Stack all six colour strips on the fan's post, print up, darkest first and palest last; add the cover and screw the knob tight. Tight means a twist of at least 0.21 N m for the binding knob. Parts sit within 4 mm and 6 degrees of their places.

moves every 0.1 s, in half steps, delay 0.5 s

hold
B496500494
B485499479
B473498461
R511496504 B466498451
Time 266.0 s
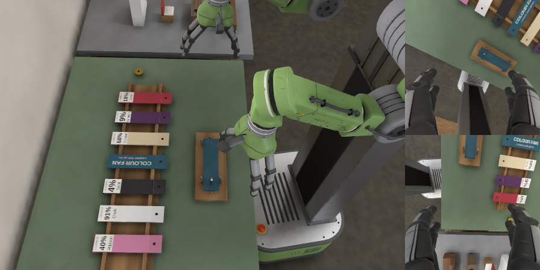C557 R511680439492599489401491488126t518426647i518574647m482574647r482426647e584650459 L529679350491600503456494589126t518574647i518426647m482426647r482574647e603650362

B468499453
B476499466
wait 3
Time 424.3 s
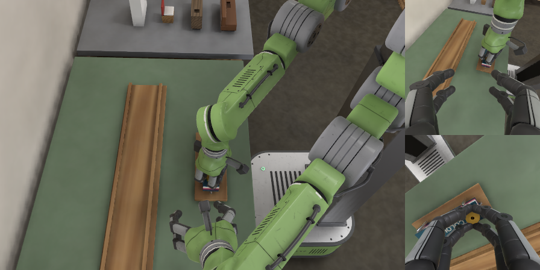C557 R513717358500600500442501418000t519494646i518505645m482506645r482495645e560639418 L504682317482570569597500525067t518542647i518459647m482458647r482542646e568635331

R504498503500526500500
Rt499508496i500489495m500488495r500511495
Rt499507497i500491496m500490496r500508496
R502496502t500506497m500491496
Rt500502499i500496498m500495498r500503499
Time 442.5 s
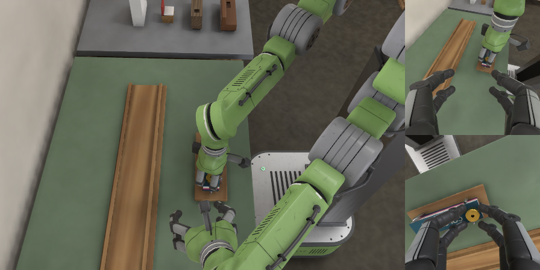C557 R513716358500600500477500403021t518481647i518518647m482518647r482482647e560643419 L504682317482570569597500525067t518542647i518459647m482458647r482542646e568635331

R502498502500392500500
R502498502500392500500
R504500503500390500500
R502498502500390500500
R502498502500392502500
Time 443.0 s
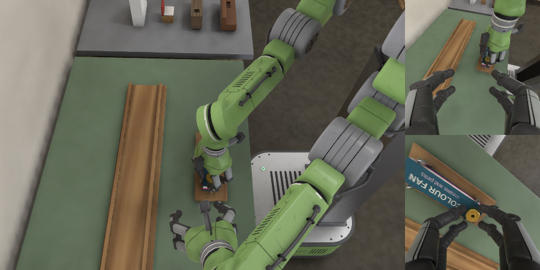C557 R513716358500600500567500426021t518481647i518518647m482518647r482482647e561646419 L504682317482570569597500525067t518542647i518459647m482458647r482542646e568635331

R502498502500392502500
R504498503500390500500
R502498502500390500500
R502498502500400500500
R502498502500436500500
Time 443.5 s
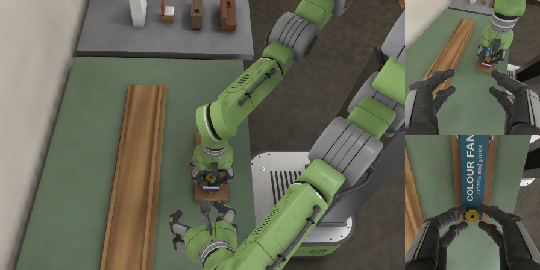C557 R513716358501600500599499514021t518481647i518518647m482518647r482482647e561649419 L504682317482570569597500525067t518542647i518459647m482458647r482542646e568635331

R504500503500474500500
R502498502
hold
R502498502t501503500i500496500m500497500r500503500
R502504502500498500500t501506500i500494500m500495500r500505500
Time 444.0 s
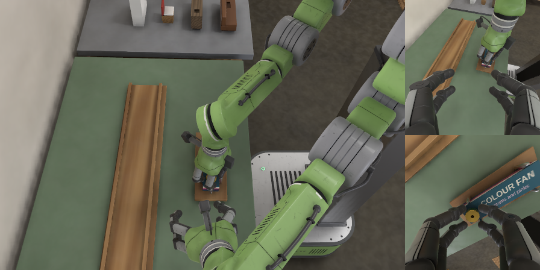C557 R513716358500600500547500589021t518481647i518518647m482518647r482482647e561652419 L504682317482570569597500525067t518542647i518459647m482458647r482542646e568635331

R502508502500494500500i500494500m500495500r500505500
Rt500506500i500494500m500495500r500505500
Rt500506500i500494500m500495500r500505500
Rt500506500i500494500m500495500r500505500
R502498502500502502500t500506500i500494500m500495500r500506500
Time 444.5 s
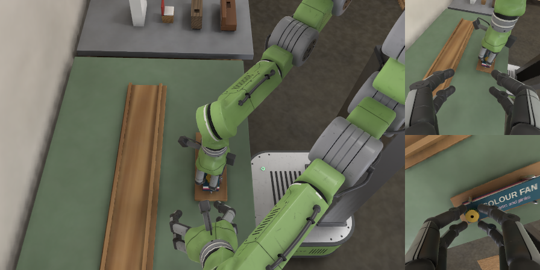C557 R513716358500600500536500593018t518483647i518517647m482517647r482483647e561652419 L504682317482570569597500525067t518542647i518459647m482458647r482542646e568635331

R502498502500514500500t500501500m500499500r500506500
R502498502500534500500t500503499i500495498m500495498r500505498
R502500502500566500500t500507496i500489494m500489495r500511494
R502500502500594500500t500512494i500484491m500483492r500516491
R501498504500608500500i500486492m500485493r500513493
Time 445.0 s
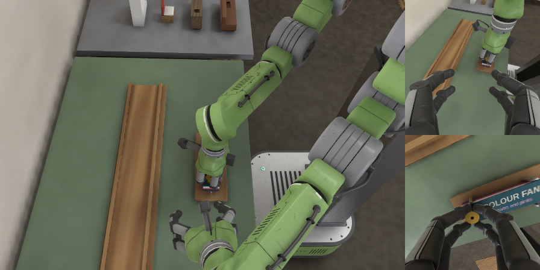C557 R513717358500600500534500594000t519493647i518508648m482510647r482490648e561652419 L504682317482570569597500525067t518542647i518459647m482458647r482542646e568635331

R501498504500612500500t500510495i500487494m500489495r500511495
R502496502500612502500t499508496i500488494m500489495r500511495
R502496500500612502500i500487493m500488494r500512494
R502496500500612500500t499509496i500486493m500487494r500513494
R502496502498612500500
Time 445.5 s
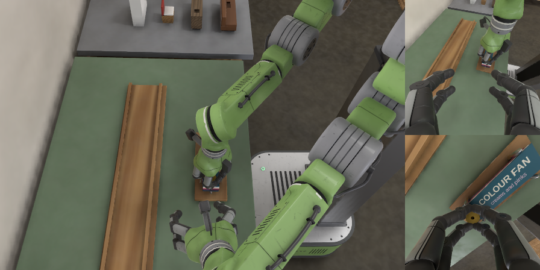C557 R513717358501600500576499565000t519495646i518503645m482505645r482496645e561651419 L504682317482570569597500525067t518542647i518459647m482458647r482542646e568635331

R500496502498612500500
R502498502500612500500
R502498502500610500500t499509495i500485492
R502498502500610500500
R502496502500612500500
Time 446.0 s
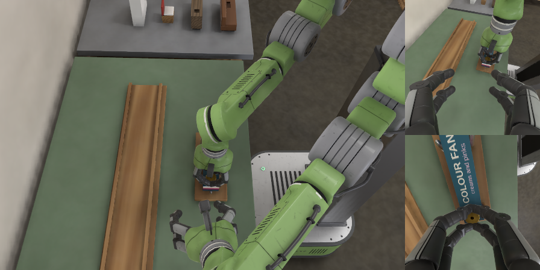C557 R513717358500600500592500462000t520497646i518503646m482504645r482497645e561647419 L504682317482570569597500525067t518542647i518459647m482458647r482542646e567635331

R502496502500612500500m500488494r500512494e498490498
R502498502500612502500
R502498502500612502500
R502496502500612500500
R502496502498612500500
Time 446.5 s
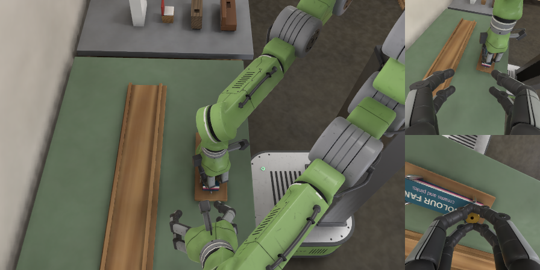C557 R513717358500600500519500402000t520497645i518503646m482503645r482497645e560643418 L504682317482570569597500525067t518542647i518459647m482458647r482542646e568635331

R502498502498612500500
R502498502500608502500
R502498502500590500500
R502498502500572500500
R502500502500562500500
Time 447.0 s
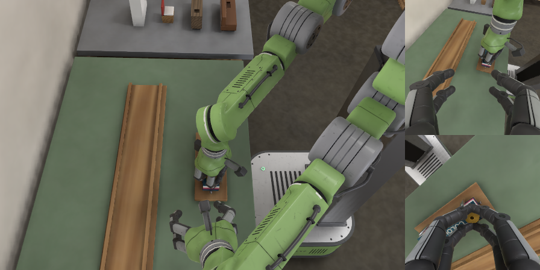C557 R513717358500600501435501424000t520496645i518503646m482503645r482497645e560641418 L504682317482570569597500525067t518542647i518459647m482458647r482542646e568635331

R504500503500560502500t499507497i500490495m500492496r500507496
R504500503500558502500
R502502502500558500500
R502502502500558500500
R502504502500554500500
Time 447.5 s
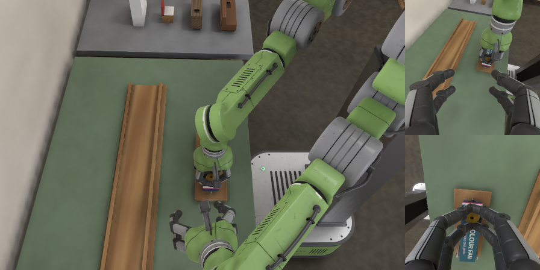C557 R513717358500600500400500500000t520496646i518503646m482503645r482497645e559636417 L504682317482570569597500525067t518542647i518459647m482458647r482542646e568635331

R504504503500536500500
Rt499509496i500488495m500491496r500509496
R502502502t499510495i500487493m500489494r500510495
Rt499511495i500485493m500487494r500512495
Ri500486493m500488494
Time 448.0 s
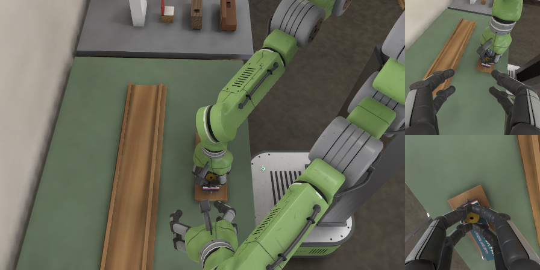C557 R513718358500600500411500545000t520496646i518503645m482503645r482497644e559635417 L504682317482570569597500525067t518542647i518459647m482458647r482542646e568635331

Rt499505497i500492496m500494497r500506497
Rt499495499i500505499m500505500r500494500
Rt499488501i500513501m500513502r500487502
Rt499487501i500516502m500514502r500485502
Rt499489501i500516503m500514502r500484503
Rt499496500m500506501r500489502
Rt499500500i500504500r500494501
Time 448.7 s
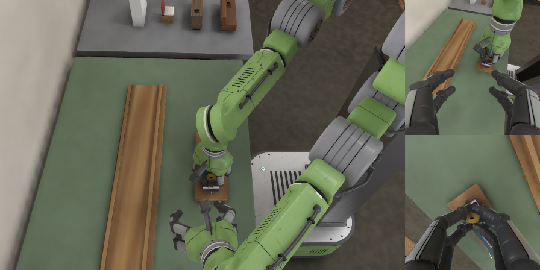C557 R513718358500600500416500554000t520495645i518502645m482504644r482497644e559635417 L504682317482570569597500525067t518542647i518459647m482458647r482542646e567635331

R504498503500498500500t500502500i500499500m500499500
R504494501500488500500
R504488501500474500500i500498500r500495502
R504488501500446500500m500499500
R502492502498422500500r500501500
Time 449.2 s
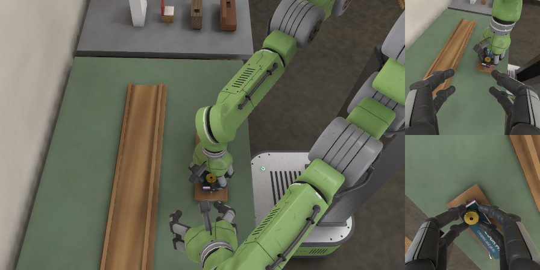C557 R512718358500600500416500554022t518481647i518519647m482519647r482484646e559635417 L504682317482570569597500525067t518542647i518459647m482458647r482542646e567635331

R501498504500410500500r500503499
R501500504500410500500r500504499
R502502502500428500500
R502506502500450500500
R502506502500474500500
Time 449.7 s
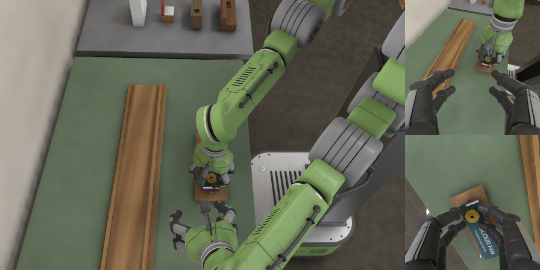C557 R513716358500600500404500529018t518483647i518518647m482518647r482479648e560635417 L504682317482570569597500525067t518542647i518459647m482458647r482542646e568635331

hold
hold
hold
Rt500505500i500495500m500495500r500505500
hold
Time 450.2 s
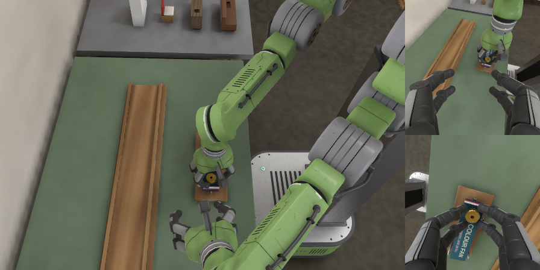C557 R513718358500600500406500467018t518483647i518518647m482517647r482483647e560639417 L504682317482570569597500525067t518542647i518459647m482458647r482542646e568635331

Rt500505500i500495500m500495500r500505500
Rt500505500i500494500m500495500r500505500
Rt500499500i500495500m500495500r500505500
Rt500499500i500494500m500495500r500505500
R502500502i500500499m500495500r500505500
R502504502t500508497i500489495m500491496r500509496
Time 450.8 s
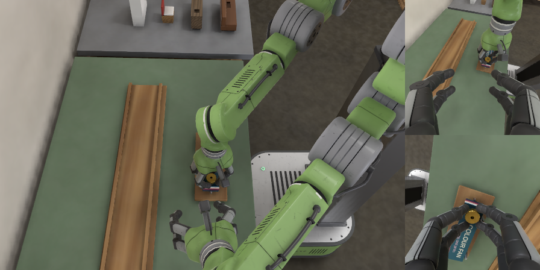C557 R513718358500600500406500466010t518487647i518514647m482513647r482487647e560639418 L504682317482570569597500525067t518542647i518459647m482458647r482542646e568635331

R504506503500510500500t500521489i500471483m500473483r500527483
R504504503500530500500t500526485i500464477m500467476r500534476
R504500503500546500500t500525485i500464474m500464473r500537473
R504500503500550500500t499527483i500462470m500461469r500539469
R504498503498550502500t499529480i500459466m500458465r500542465
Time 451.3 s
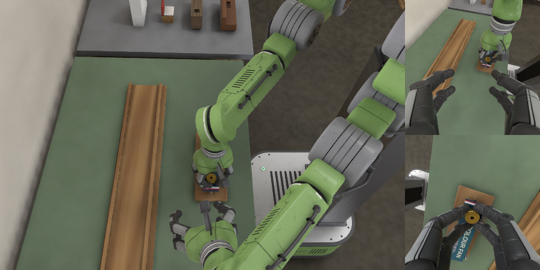C557 R513718358500600500406500466006t518488647i518510647m482507647r482492647e560639417 L504682317482570569597500525067t518542647i518459647m482458647r482542646e568635331

R504498501498552502500t499499503i500500502m500500502r500501502
R502498500500552500500t499498503
R504500501500550500500t499499503i500504502m500502501
R504502501500550500500t499508496i500486493m500484492r500515492
R504502501498552500500t499523486i500467478m500464476r500534477
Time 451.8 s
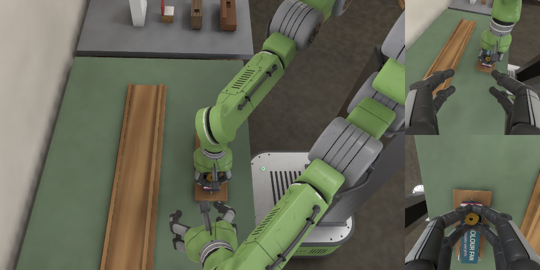C557 R513719358500600500400500502000t519496644i518503644m482504645r482495645e560637417 L504682317482570569597500525067t518542647i518459647m482458647r482542646e568635331

R502502500498542500500t499532476i500455461m500452459r500545460
Rt499530477m500453460e503556507
R502500500500506500500m500454461
hold
hold
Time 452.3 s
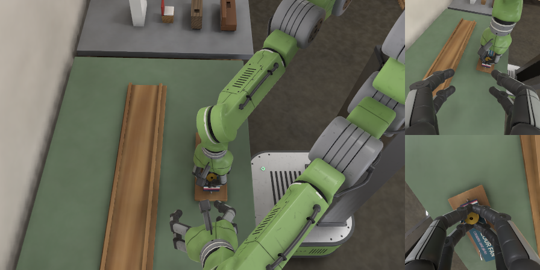C557 R513718358500600501409500541000t520497645i518503646m482507647r482496646e559635417 L504682317482570569597500525067t518542647i518459647m482458647r482542646e567635331

Rt498526481i500459466m500458466r500540466
Rt498511492i500477485m500476485r500522485
Rt499491501i500503498m500502498r500497498
Rt499485503i500513501m500512501r500487501
Rt499485503m500511501
Rt499488503i500514502m500510502r500488502
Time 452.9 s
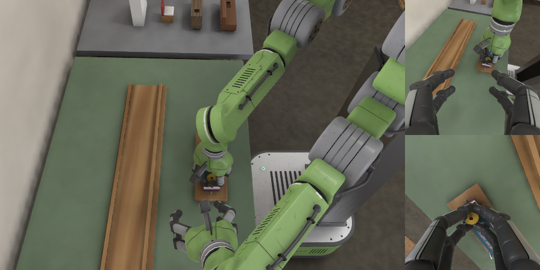C557 R513718358500600500416500554000t521499643i518504646m482505646r482496646e559635417 L504682317482570569597500525067t518542647i518459647m482458647r482542646e567635331

Rt498495501i500510501m500507501r500492501
Rt499500501i500508501r500492502
R502496502500492500500t499501500i500502501m500504501r500492502
R504488503500482500500i500498500m500503501r500492502
R504486501500460500500i500496500m500500501r500492502
R504490501500432500500m500498500r500497501
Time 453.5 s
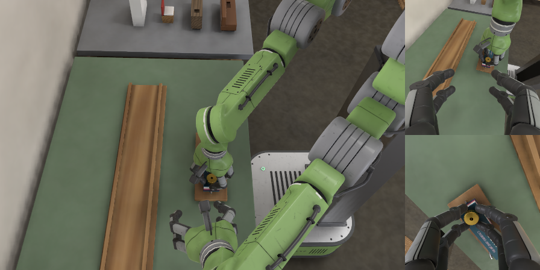C557 R513718358500600500416500554015t520483646i518514646m482514646r482487646e559635417 L504682317482570569597500525067t518542647i518459647m482458647r482542646e567635331

R502496502500414500500r500503500
R501498504500408500500r500505499
R501502504500418500500
R502506502500438500500
R502506500498462500500
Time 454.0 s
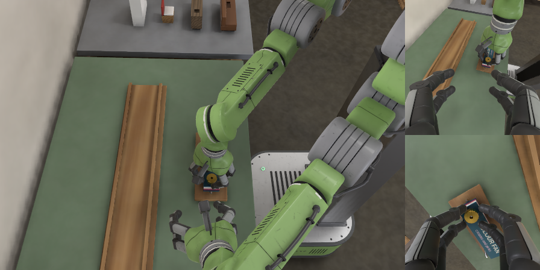C557 R513717358500600500409500542020t518483647i518519647m482519647r482479647e559635417 L504682317482570569597500525067t518542647i518459647m482458647r482542646e568635331

hold
hold
hold
Rt500503500i500496500m500497500r500503500
Rt500505500i500494500m500495500r500505500
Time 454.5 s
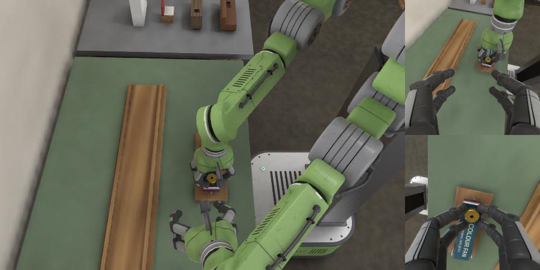C557 R513717358500600501404500473018t518483647i518517647m482517647r482482647e560638417 L504682317482570569597500525067t518542647i518459647m482458647r482542646e568635331

Rt500505500i500494500m500494500r500505500
Rt500505500i500494500m500494500r500505500
Rt500505500i500494500m500494500r500505500
Rt500500499i500494500m500494500r500505500
Rt500499499i500499499m500499499r500505499
R501504504r500506500
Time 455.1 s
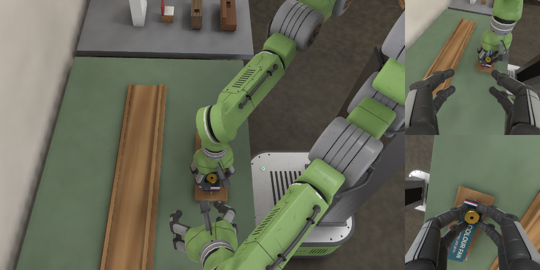C557 R513718358500600500406500466013t518485647i518514647m482515647r482485647e560639418 L504682317482570569597500525067t518542647i518459647m482458647r482542646e568635331

R502506502500502500500t500509497i500487494m500488494r500511495
R502504502500520500500t500522490i500469482m500470483r500528483
R502504502500538500500t500532480i500456466m500458467r500540467
R502500502500550500500t500529479i500458464m500460465r500540465
R504498503500552500500i500461466m500460466r500540466
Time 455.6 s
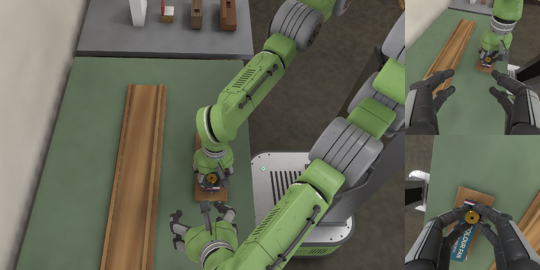C557 R513718358500600500406500467005t518488646i518509647m482508647r482491647e560639418 L504682317482570569597500525067t518542647i518459647m482458647r482542646e568635331

R504498503500552500500
R504498503500550502500i500462467
R504498501500550502500
R504498501500552500500
R504498501500552500500t498530479
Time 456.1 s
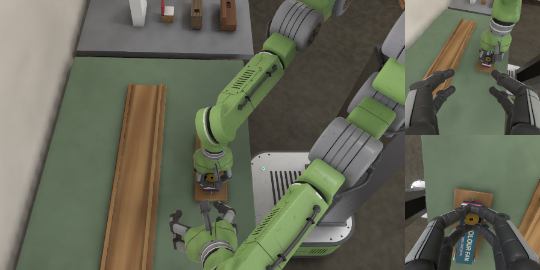C557 R513719358500600500401500488000t520494644i518500643m482502644r482496644e559638417 L504682317482570569597500525067t518542647i518459647m482458647r482542646e567635331

R504498501500548500500
R504498501500530500500
R502498500500512500500
Re507552509
hold
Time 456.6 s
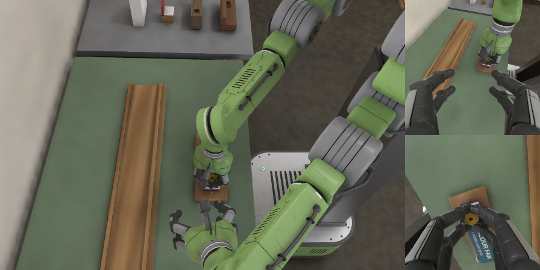C557 R513718358500600500406500533000t520493645i518500643m482502644r482496645e559636417 L504682317482570569597500525067t518542647i518459647m482458647r482542646e568635331

Rt499529480i500463468m500461467
Rt499521487i500473480m500471479r500531478
Rt499504497i500496496m500494496r500508494
Rt499491501i500515503m500513502r500490501
Rt499489502i500518504m500515503r500487502
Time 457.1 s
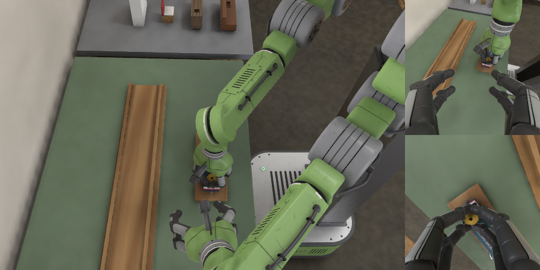C557 R513718358500600501416500554000t520493645i518499643m482502643r482496645e559635417 L504682317482570569597500525067t518542647i518459647m482458647r482542646e568635331

Rt499488504i500520505m500517504r500484504
Ri500516503m500513503r500486503
Rt499499501i500511502m500506501r500489502
R504500503500498500500i500504501r500490502
R504494503500488500500t500501499i500497499r500490502
R504488501500474500500i500494499m500499500
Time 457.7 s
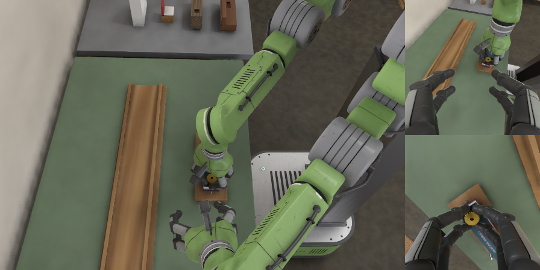C557 R513718358500600501416500554014t519484646i518514646m482514646r482488645e559635416 L504682317482570569597500525067t518542647i518459647m482458647r482542646e568635331

R504488501498446500500m500497500r500492502
R504494503498422500500r500496502
R501498504500410500500r500504500
R501500504500410500500r500507499
R502502502500428500500r500507498
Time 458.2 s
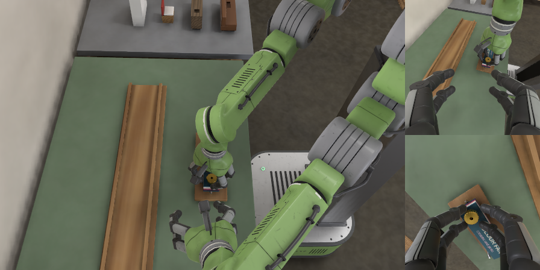C557 R513717358500600501413500549022t518483647i518521647m482520647r482481646e559635416 L504682317482570569597500525067t518542647i518459647m482458647r482542646e567635331

R502506502500450502500r500504499
R502506502500474502500
Re502552502
hold
hold
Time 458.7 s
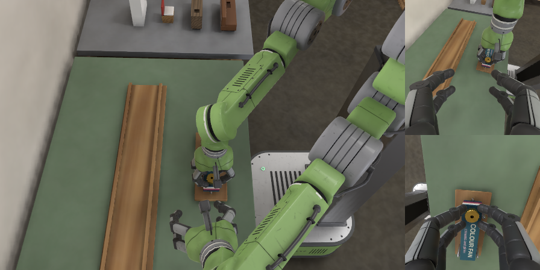C557 R513717358500600500402500482018t518483646i518517647m482517647r482480647e560637417 L504682317482570569597500525067t518542647i518459647m482458647r482542646e568635331

hold
hold
R502500502
hold
Rm500501500
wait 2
Rt500504500i500495500m500496500r500505500
